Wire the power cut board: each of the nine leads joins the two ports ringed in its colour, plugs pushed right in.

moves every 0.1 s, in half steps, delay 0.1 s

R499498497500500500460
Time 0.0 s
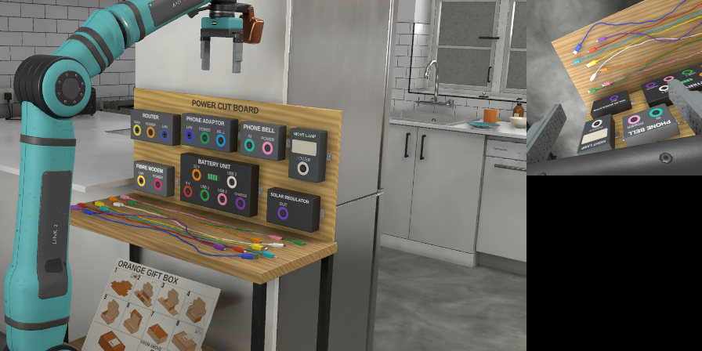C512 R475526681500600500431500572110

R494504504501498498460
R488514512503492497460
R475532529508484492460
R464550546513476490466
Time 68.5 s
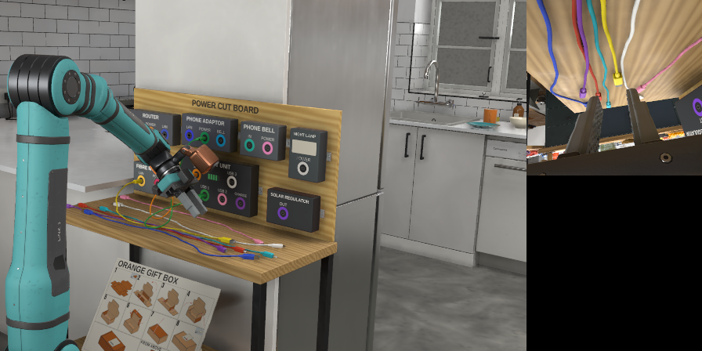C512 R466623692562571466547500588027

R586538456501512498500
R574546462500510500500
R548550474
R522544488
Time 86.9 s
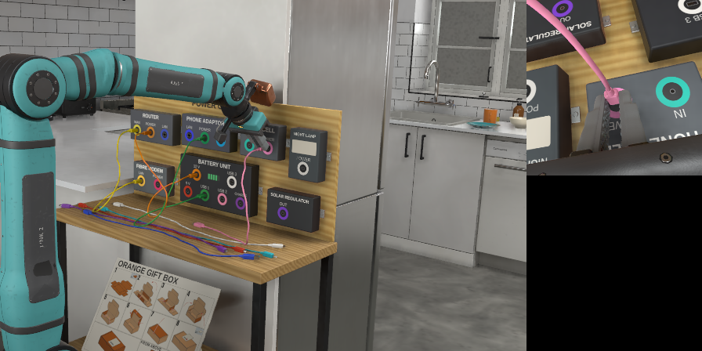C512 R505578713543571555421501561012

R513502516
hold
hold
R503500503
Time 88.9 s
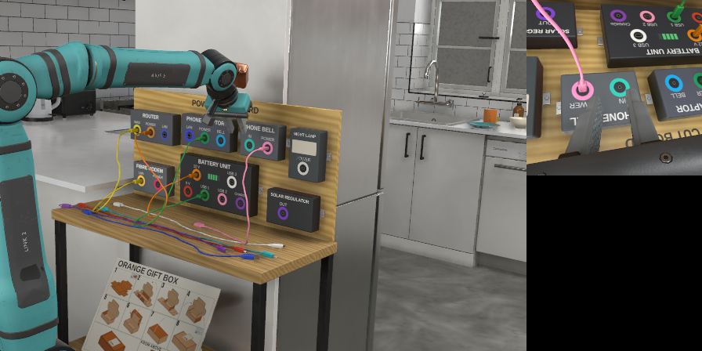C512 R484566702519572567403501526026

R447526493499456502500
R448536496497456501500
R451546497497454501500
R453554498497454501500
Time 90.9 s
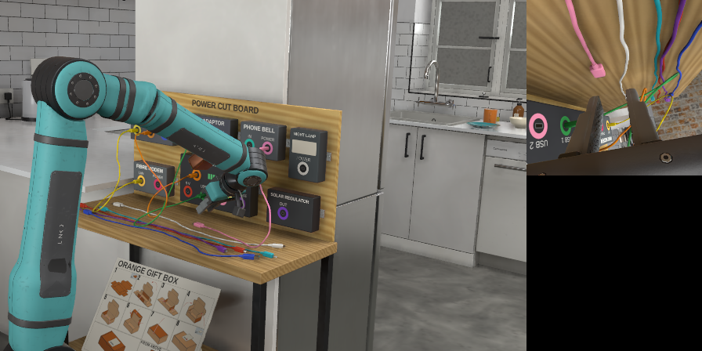C512 R465625711445565553431500428026

R507502509502500501500
hold
hold
hold
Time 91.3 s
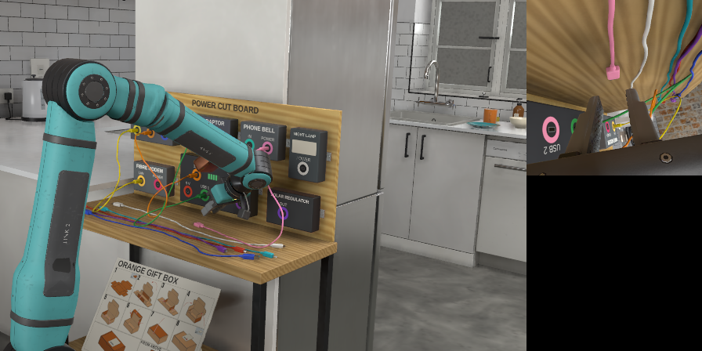C512 R467626714445564553431500428026

hold
R488504508504506502500
R475510518507512505500
R464528528508518508500
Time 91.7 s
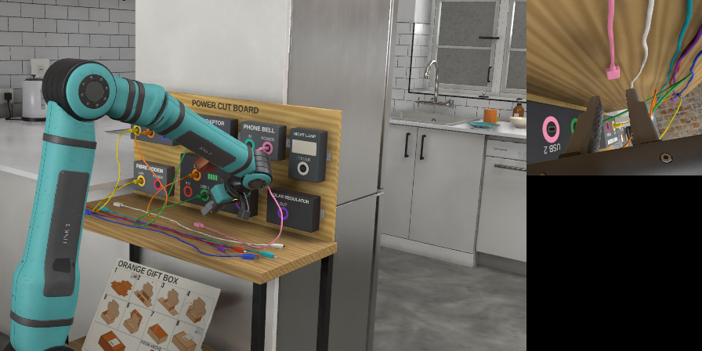C512 R466627715445563555430501429026

R463542532510518508500
R470550524506514507500
R484542513
R495524502502502501500
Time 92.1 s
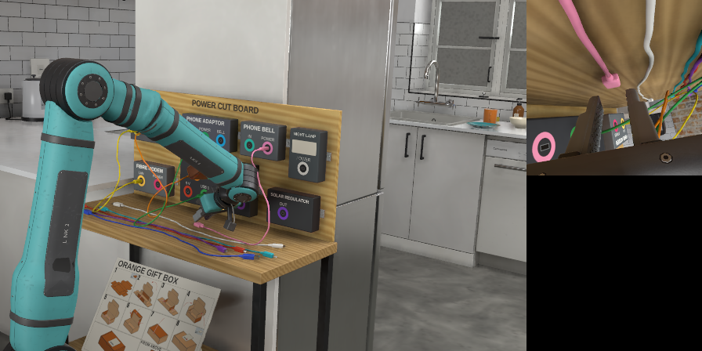C512 R460634720448558563423500436026

hold
hold
hold
R501498498500500500474
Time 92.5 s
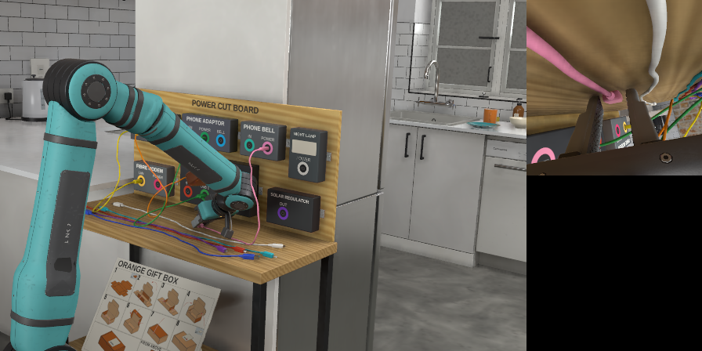C512 R460637720448558563423500437026

hold
hold
hold
R498496499
R502482496
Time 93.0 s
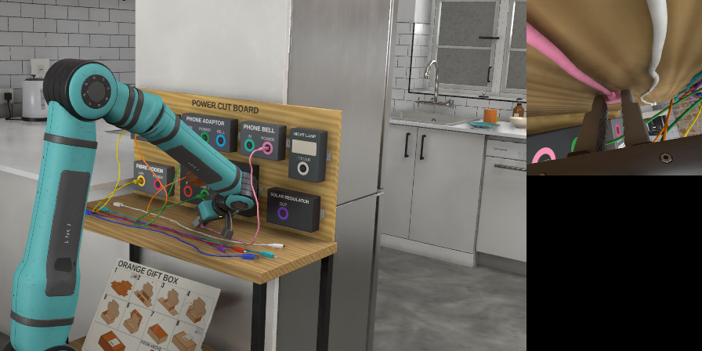C512 R460637720448558563423500436016

R506466490498498499500
R518448477495492496500
R526440463492486492500
R515438443490484492500
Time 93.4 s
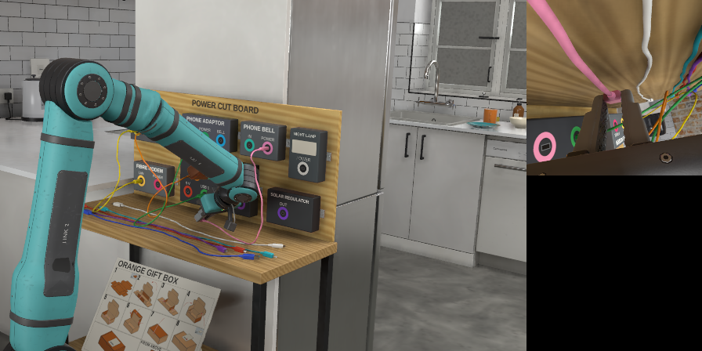C512 R463629717447560560425500433016

R492442425490484492500
R468440422492492492500
R456440430496498494500
R459448448495504496500
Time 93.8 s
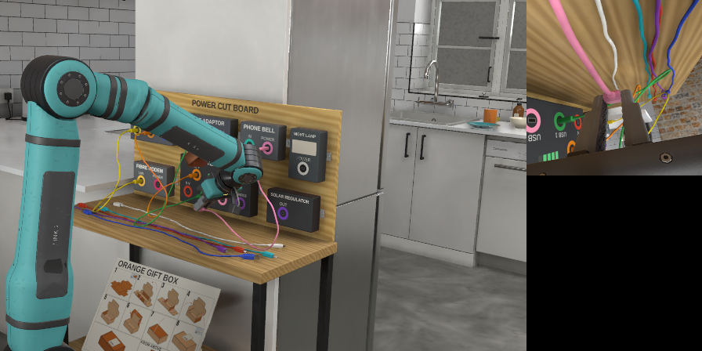C512 R459618704447565554430501429016

R471460466
R485478483
hold
R499496497500500500500
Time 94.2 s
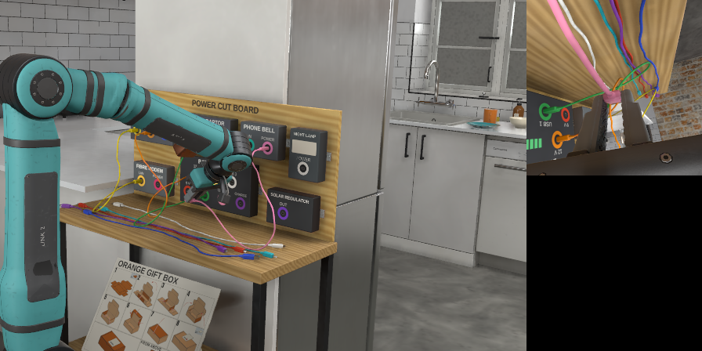C512 R455613699448567553428500430016

hold
hold
hold
R489488500500510500500
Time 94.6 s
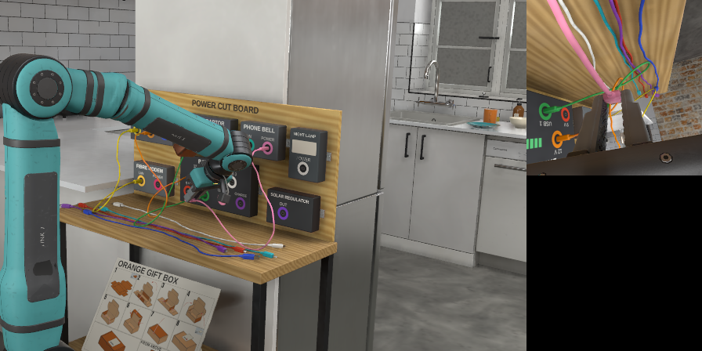C512 R456613699448567553428500430016

R480478502499522497500
R470466500499534497500
R469462502499540497500
R472464504499544497500
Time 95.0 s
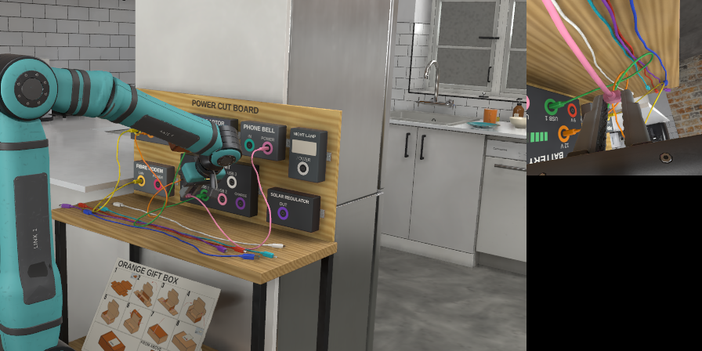C512 R451609700459568561417500444016

R474466504499544497500
R481468505499544497500
R482470506498544499500
R487474510498544499500
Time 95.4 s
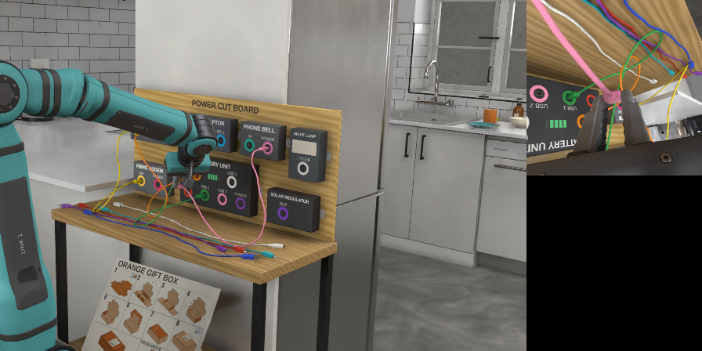C512 R447603701478569569405500469016

R491474511498544499500
R495478511501544498500
R499480513501544498500
R503484514500544500500
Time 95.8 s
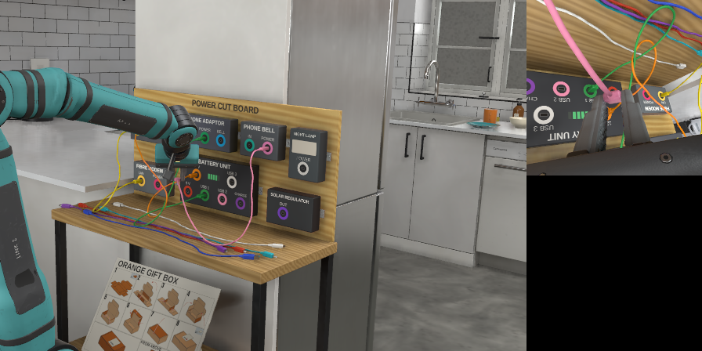C512 R446599703498570571400500497016

R508486516500544500500
R514490519500544500500
R518494520501546498500
R522502524503544499500
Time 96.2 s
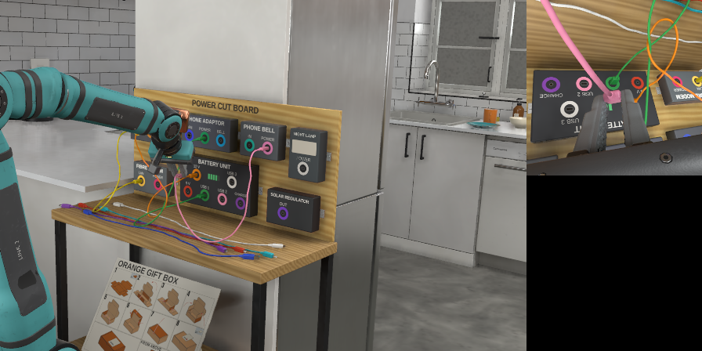C512 R449598707518570569403500525016

R524510530505544498500
R530524536506542496500
R534538544509538495500
R539556551511532494500
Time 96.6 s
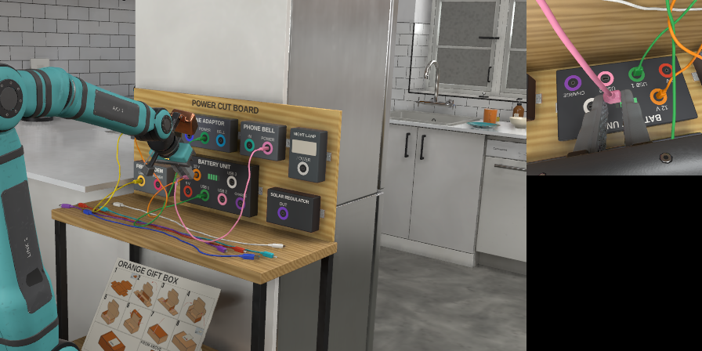C512 R454602714537568564413501550016

R542568556514526493500
R540574554512518492500
R538572550512510492500
R530560538509504493500
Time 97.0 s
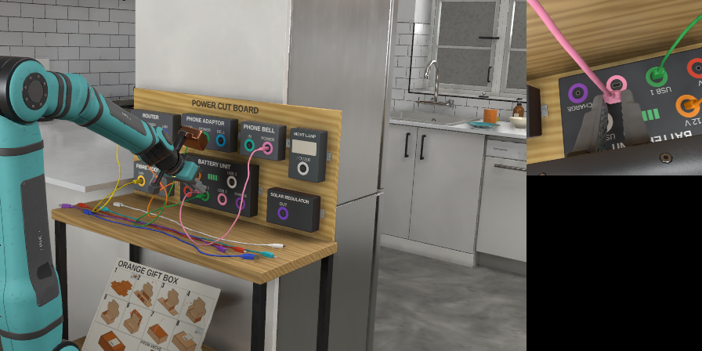C512 R462615724548561563421500561016

R522548526509502495500
R512526514
hold
R502500501501500498500
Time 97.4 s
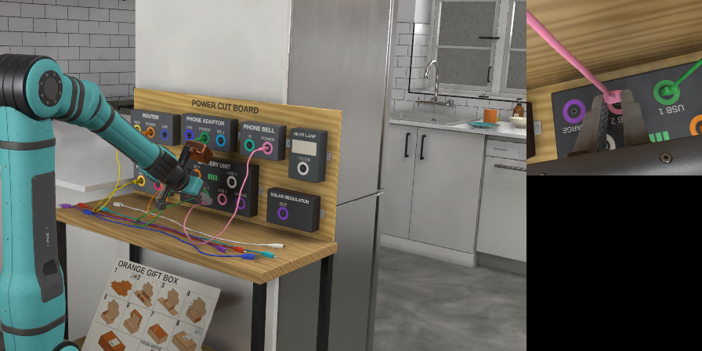C512 R465622728550557565421500561016

hold
hold
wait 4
R502496496
hold
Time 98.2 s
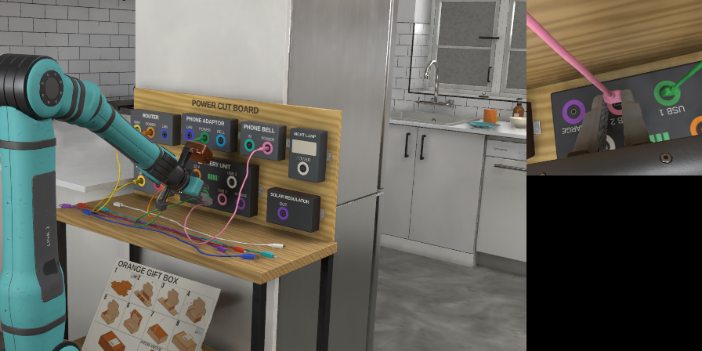C512 R465622728550557565421500561016

hold
hold
R509496510
R519496523
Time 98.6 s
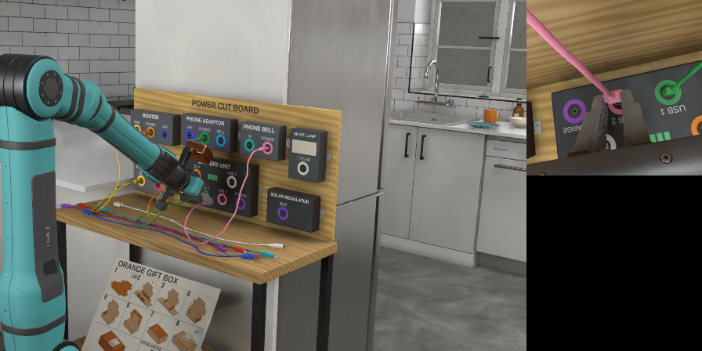C512 R465622728550557565421500561016

R528498536
R530498538503500499500
R526498532
R520496524
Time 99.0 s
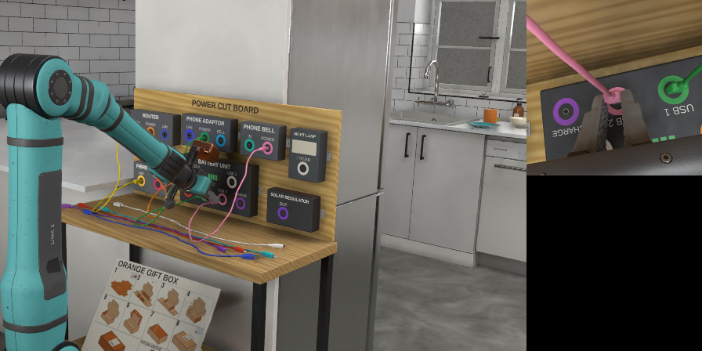C512 R471622735551557565421500561016

R515496517
R513498516
R515500517
R516502520
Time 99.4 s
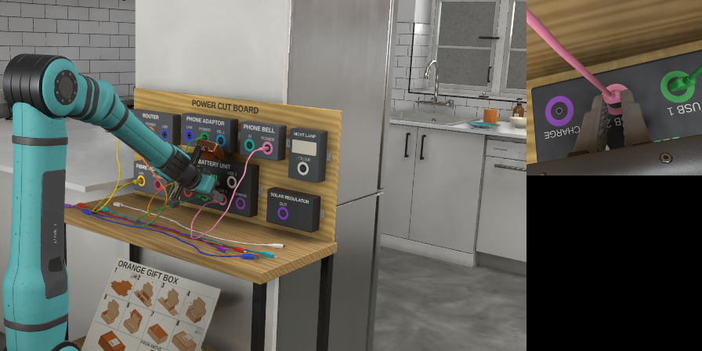C512 R473622738551557565421500561016

hold
hold
R506500507
R500498500501500498514
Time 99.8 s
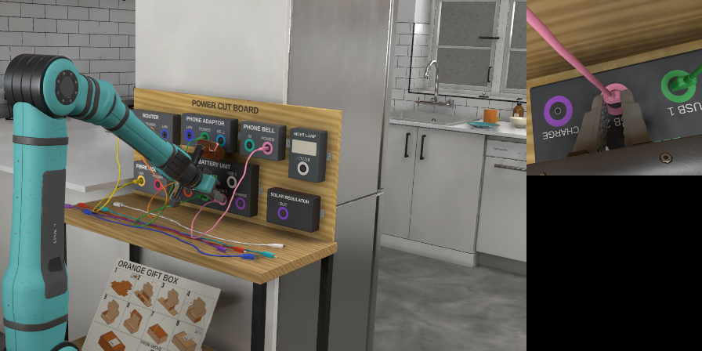C512 R473622738551557565421500562016

R499496497
hold
hold
R496492494
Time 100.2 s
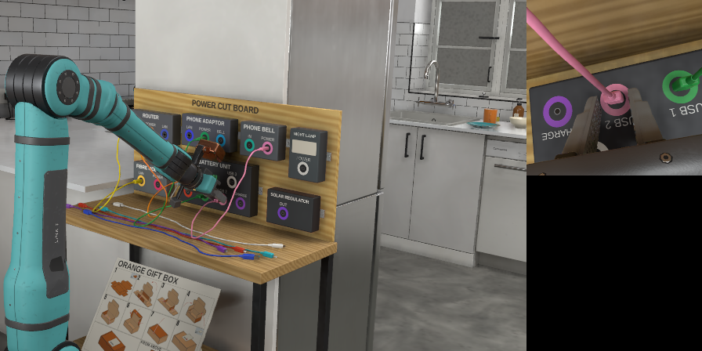C512 R473622738551557565421500562030

R491486485
R481474473
R469454450500506500500
R463440433499516502500
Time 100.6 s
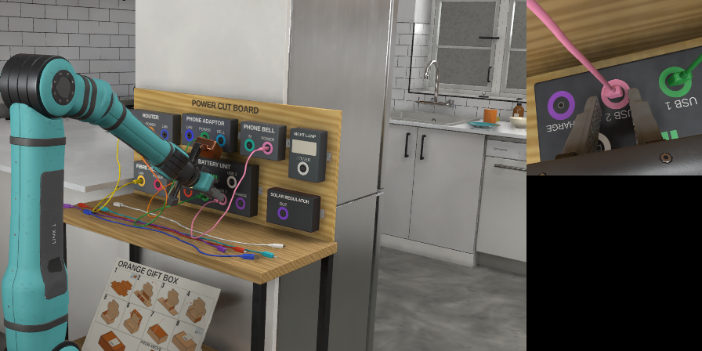C512 R470618734552557564422500562030

R467438423498528504500
R474446422498538504500
R484458424497544503500
R488466426497546503500
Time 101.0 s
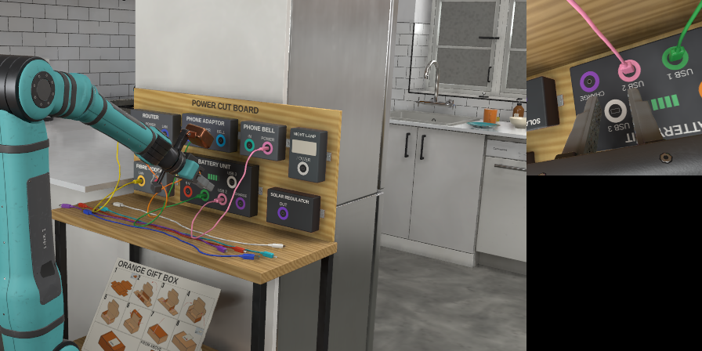C512 R465608720563558552437499577030

R493474428496546505500
R495480429496546505496
R500486428496546505500
R501492429498546504500
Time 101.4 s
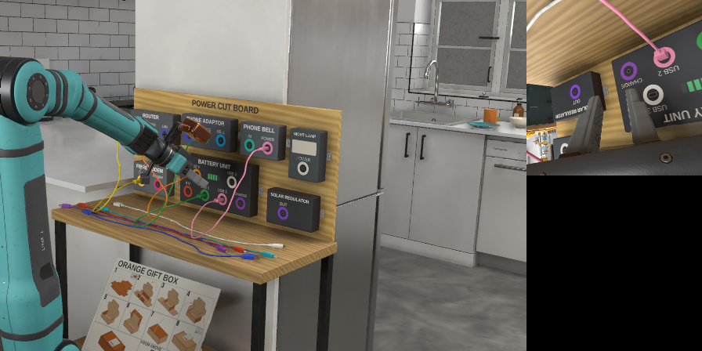C512 R464605707573561531461500592026

R505498431498546504500
R509504432498546504500
R511510433498548506500
R512514434498548506500
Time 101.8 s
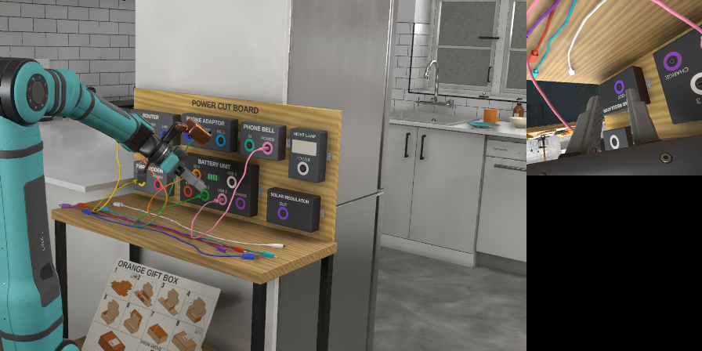C512 R465605694577563509489499599026

R514518436498548504500
R514522434498546504500
R514526434500546504500
R517526433500546504500
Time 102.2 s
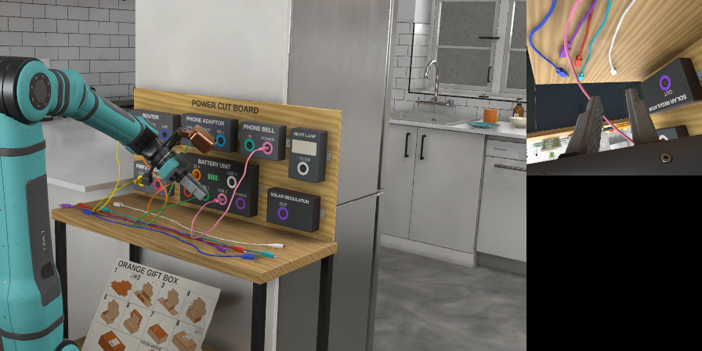C512 R467609683574566487518499598026

R516528435500546504500
R519532434500548504500
R520538432502546505500
R524544432502546505500
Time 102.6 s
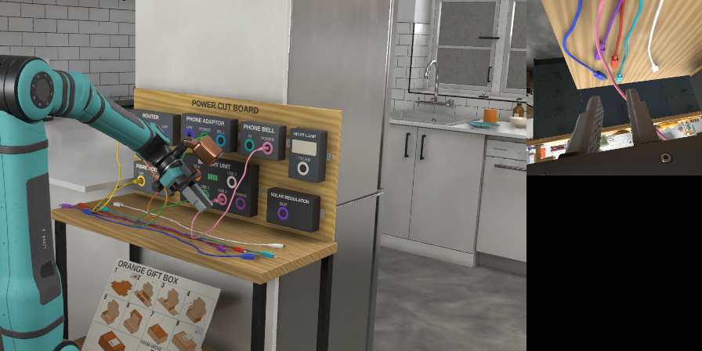C512 R470615671565568467546499589026

R529558445502538505500
R536568465502528505500
R536558496501516503500
R529536514
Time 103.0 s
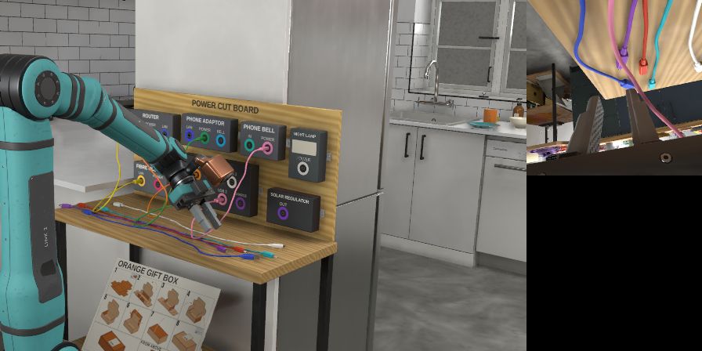C512 R476627664555571456562500578026

R516516518
hold
hold
hold
